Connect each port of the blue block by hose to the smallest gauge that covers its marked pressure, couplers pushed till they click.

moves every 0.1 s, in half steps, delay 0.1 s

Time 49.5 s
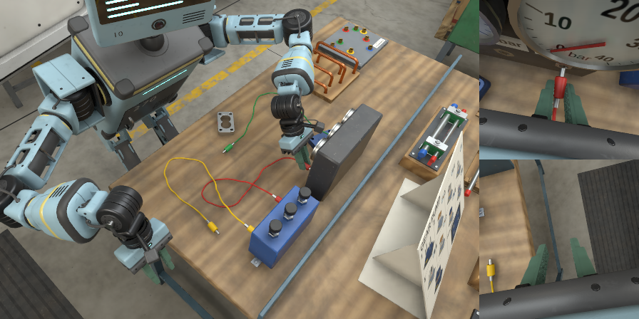C552 R466708324533591473437500423034e377684355 L565725419540585466436500423016e554661512

L513500491
L515498489500500500500
L523498484498498498500
L527498482
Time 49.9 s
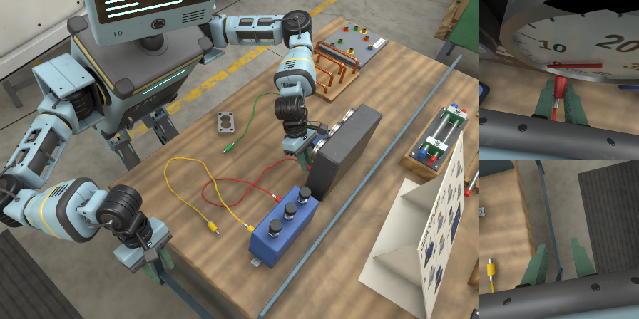C552 R466708324533590473437500423034e377684356 L567724417539586467436500424016e554662510

L533496481496498496500
L536496479
L538496479493496493500
hold
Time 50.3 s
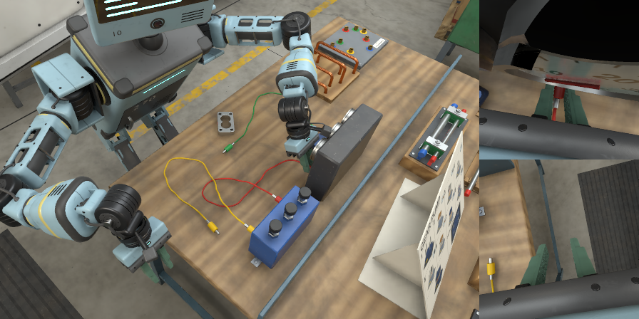C552 R465708324533590473437500423034e377684356 L568724416538586467436499423016e554663509

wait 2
L531496483
L515498493496500494500
L500500500498502496500e501494508
L496502502e498490502
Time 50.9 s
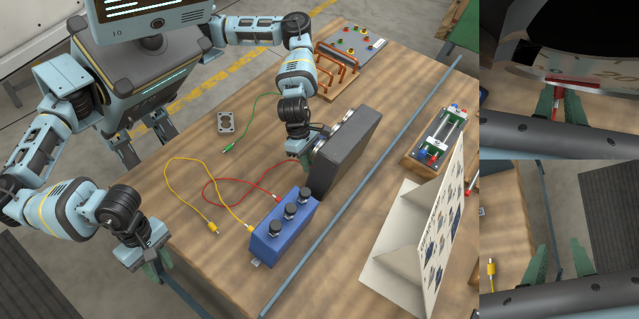C552 R466708324533590473437500423034e377684356 L568724416539586467436499423016e554663509

Le500498502
L496500500
hold
L496500500500500500518
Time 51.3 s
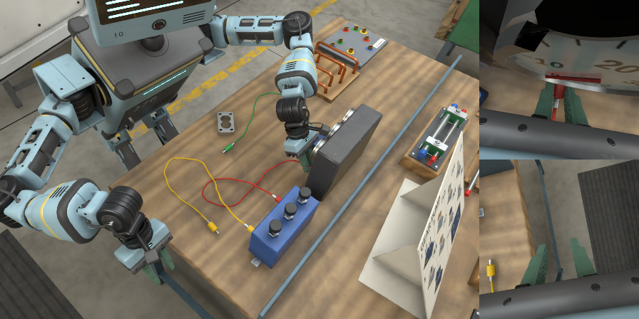C552 R466708324533591473437500423034e377684355 L568725416540585466436500424016e554662510

L494498502
L492494505502504502500
L485482507500512502500
L473470512500524500500
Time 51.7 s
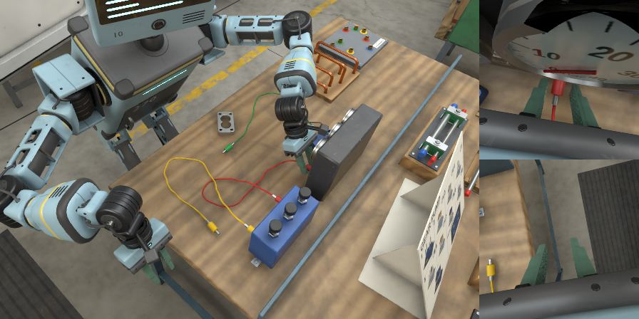C552 R466708324533591473437500423034e377684355 L567724417539585466435500424034e554662510

L457460518500536500500
L444458523500546502500e504484550
L432464526500552502500e504488552
L424470528500554500500e504494550
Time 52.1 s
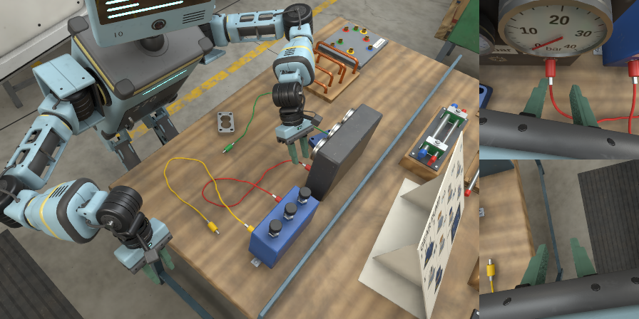C552 R466708324533591473437500423034e377684355 L556715421527586456415499447034e555659522

L416476531500554500500e501494542
L412484533500552502500
L412490533500552502500
L413496535500554502500
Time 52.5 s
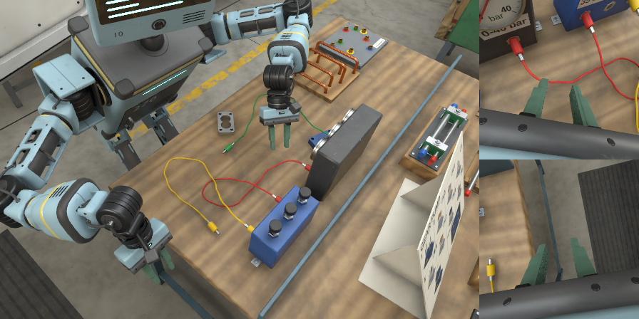C552 R466708324533591473437500423034e377684355 L540711427510585449402499480034e555658528

L417502535500554500500e502506522
L419510535500554500500
L422518532500554500500
L424522532498552502500
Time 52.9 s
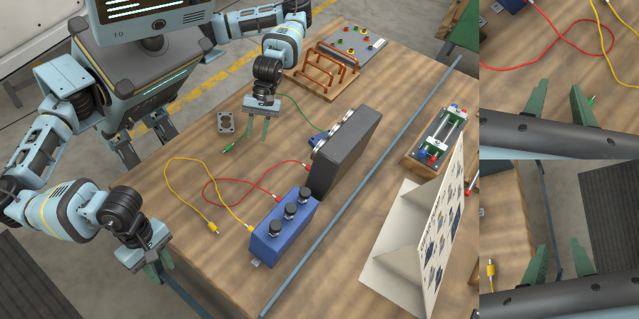C552 R466708324533591473437500423034e377684355 L519712435486585450404500526034e556661533

L430528532498550502500
L436534529500546500500e505518492
L452532522500532500500e503512490
L469524515500518502500e501510492
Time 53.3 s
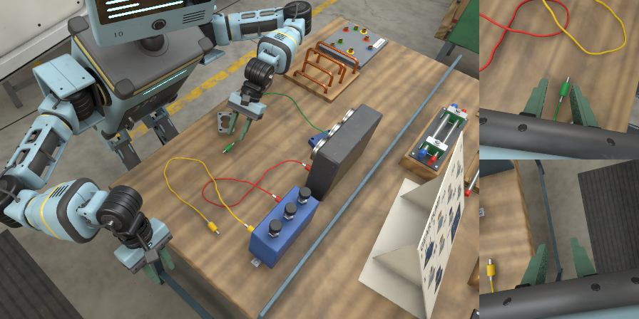C552 R466708324533591473437500423034e377684355 L504718441469585457419500558034e557666532

L485514507500508502500
hold
hold
hold
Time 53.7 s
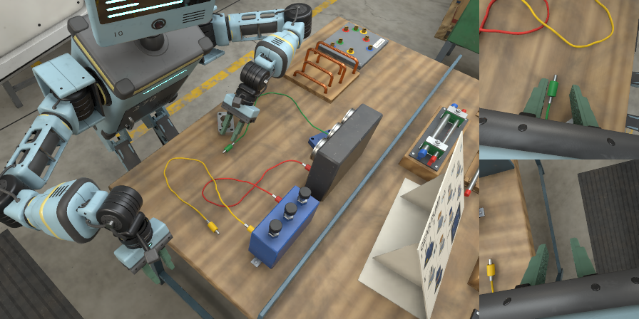C552 R466708324533591473437500423034e377684356 L501721443466585459422499563034e558667532

L502508498
L504518498500502498500
L506532500
L506544500498502500500
L506550500
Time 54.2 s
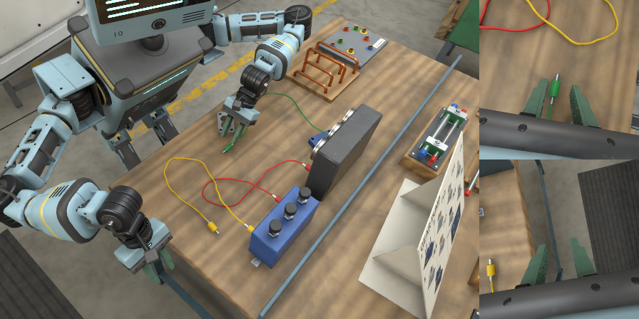C552 R466708324533591473437500423034e377684356 L502726442467585459423500564034e558670531

L504548500
L502536498
L500522498500500500466e502502496
L500510500e500496498
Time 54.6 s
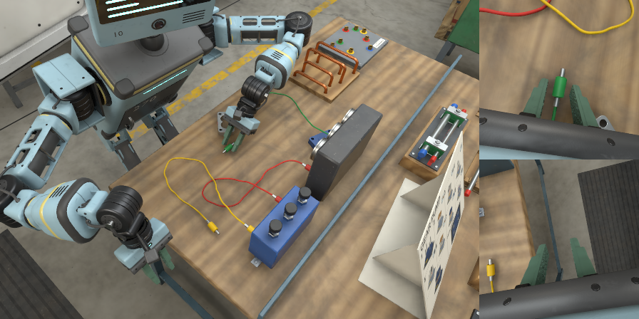C552 R466708324533591473437500423034e377685355 L503735442466585459423500564033e559674530

hold
hold
L498502500
L502492496502496500500
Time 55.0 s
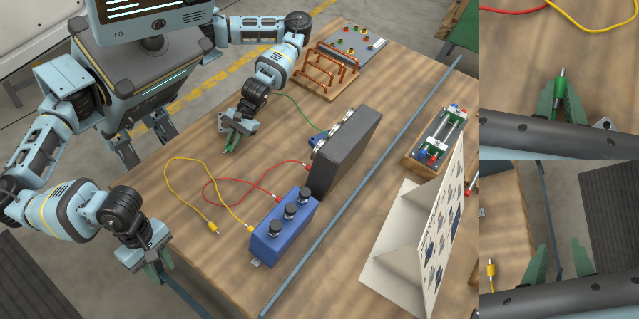C552 R466708324533591473437500423034e377684355 L503735442466584458423501564016e559674530

L503478486502490500500
L508460469502478498500
L512450455502468498500
L515452443502460498500
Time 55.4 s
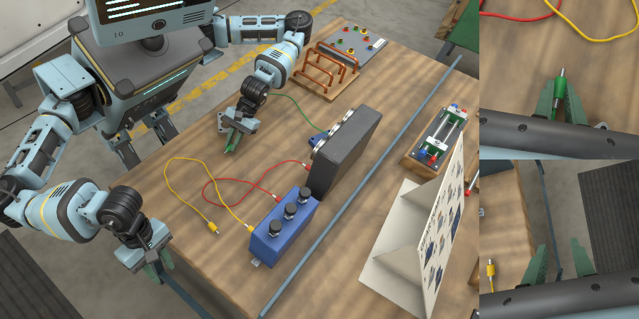C552 R466708324533591473437500423034e377684355 L504731439470585457418500557016e558671528

L517460434504456500500
L516466428504454500500e483460435
L518474426502452500500e478464432
L520482422502450498500e476472428
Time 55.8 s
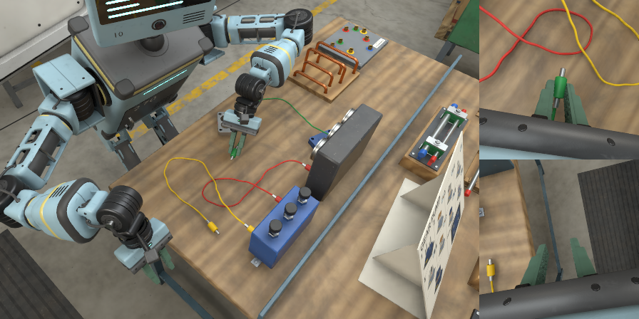C552 R466708324533591473437499423034e377684355 L508721423488587451403500523016e554661512

L521490418502450500500e469482418
L523496414500450500500e465486419
L525502414500450500500e461490419
L525506418498450498500
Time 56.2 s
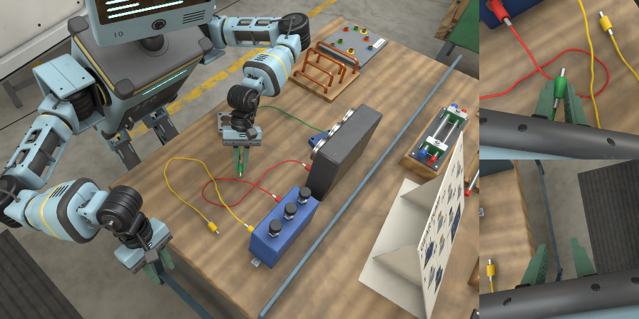C552 R466708324533591473437499423034e377684355 L513719404507587451401499486016e547658494

L526510422496448498500
L527512432496446498500
L527514440498446498500
L526516448498448496500e449506440
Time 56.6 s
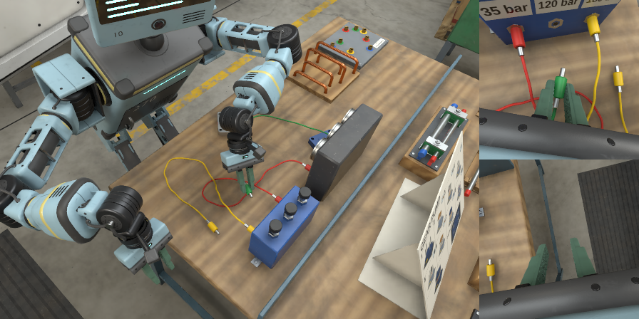C552 R466708324533591473437499423034e377684355 L518720390524586455412499453016e540659482

L524516456496454496500
L521512468498468496500
L516510481498480498500
L509506491
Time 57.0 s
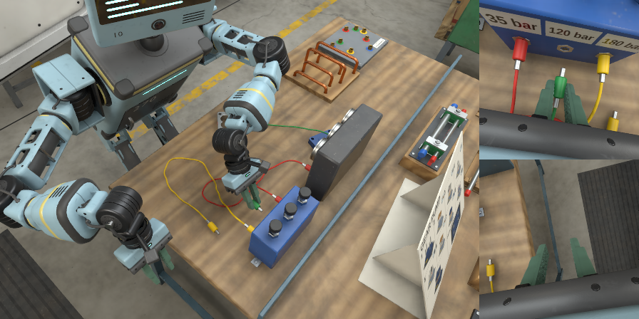C552 R466708324533591473437500423034e377684355 L523724380539585464432500427016e530661470

L502502498500498500500
hold
hold
L506500496
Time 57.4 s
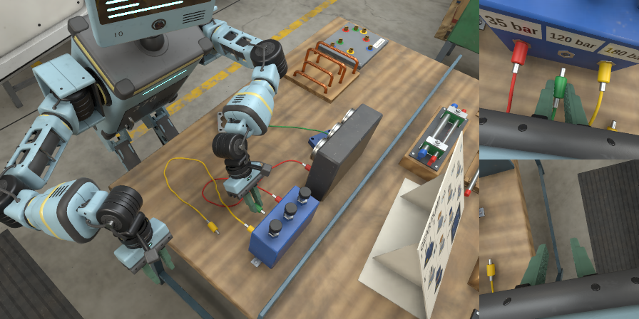C552 R466708324533591473437500423034e377684355 L524724379541584465435500424016e529662468

L513500491502500502500
L517500487
L517500485
L513500487
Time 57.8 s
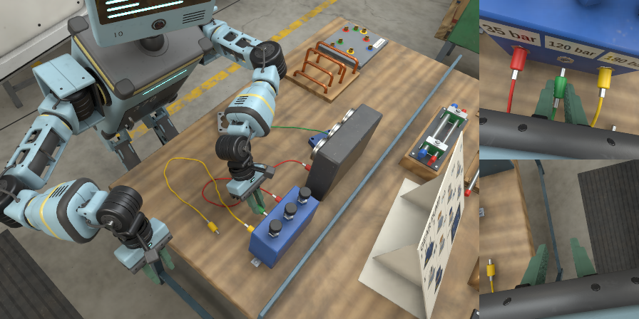C552 R466708324533591473437500423034e377684355 L527724377540585466435500424016e528664468

L511500489
L513500489
L515500489
L521502488498498498500
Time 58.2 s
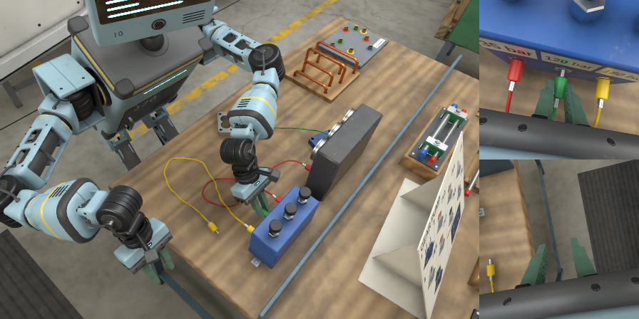C552 R466708324533591473437500423034e377684355 L530724375540585466435500424016e527665467

L529502486
L535500487498496496500
L543500484496496496500
L549500482e498500496
